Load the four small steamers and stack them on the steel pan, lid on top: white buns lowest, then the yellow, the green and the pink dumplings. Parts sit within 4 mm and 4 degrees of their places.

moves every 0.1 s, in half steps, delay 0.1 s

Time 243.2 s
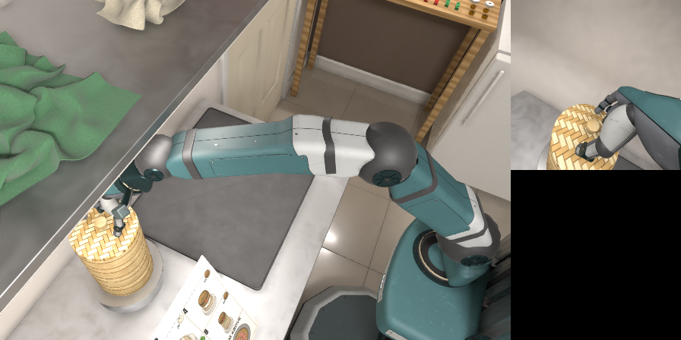C555 R433678340487595472410501544044t516506624i516587625m507543574e555616340

R520468518500502500500
R537472535500506500500
R555482552500510500500
R565492562500512500500
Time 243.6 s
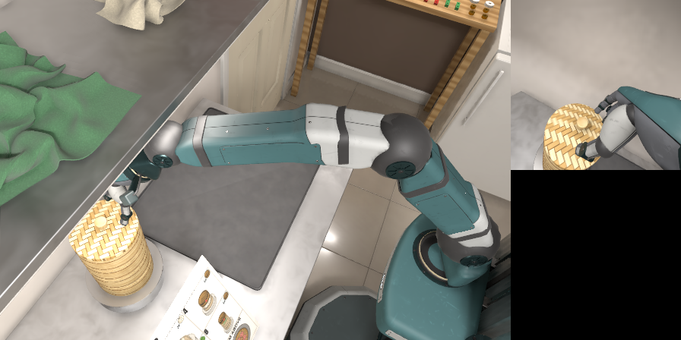C555 R440673347485595472412500548044t516506624i516587625m507543574e561610342

R570498566500512500500
R566502564501512497500
R560504558501510497500
R547504548502508499500
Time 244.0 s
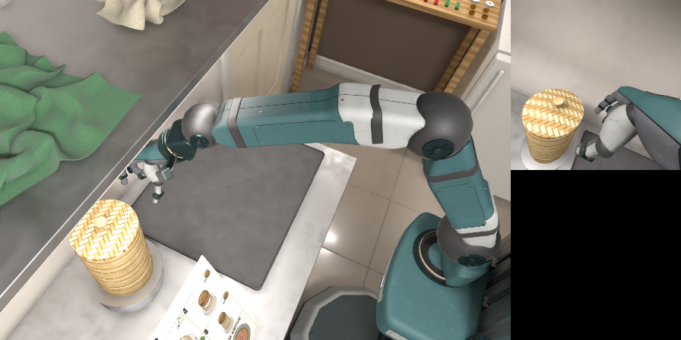C555 R453673360483595474416501555044t516506624i516587625m507543574e572602345

R537502535500508500500
R523500523
hold
hold
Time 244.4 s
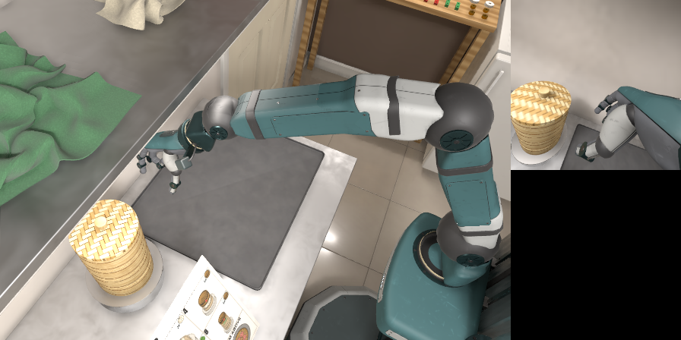C555 R459673365482595474419500558044t516506624i516587625m507543574e576600346

hold
hold
hold
hold
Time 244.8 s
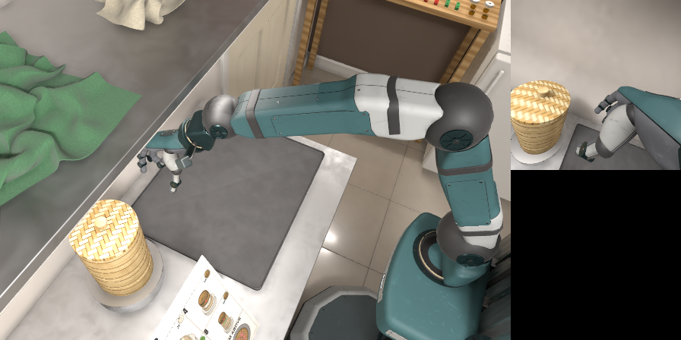C555 R459673365482595474418500558044t516506624i516587625m507543574e576600346

hold
hold
hold
hold
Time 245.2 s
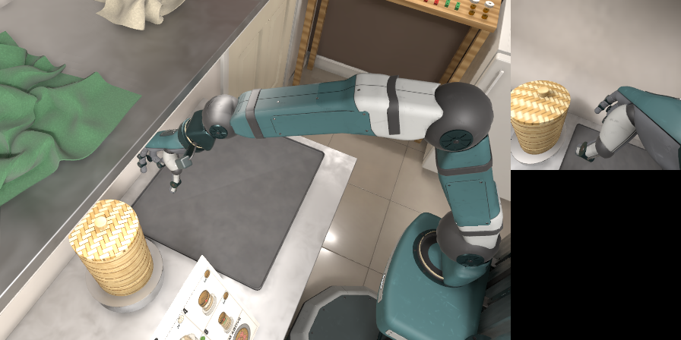C555 R459673365482595474418500558044t516506624i516587625m507543574e576600346

done
